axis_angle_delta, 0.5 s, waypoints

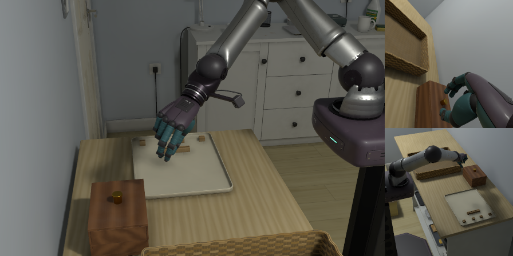R 587 104 203, 40 7 -92, 48 83 27, 32, tips 15 23 124, 23 70 125, 6 70 125, -10 40 66, -22 39 59. Base. Camera 681 1018 725, -15 -88 -45, -99 16 0

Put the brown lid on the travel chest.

done
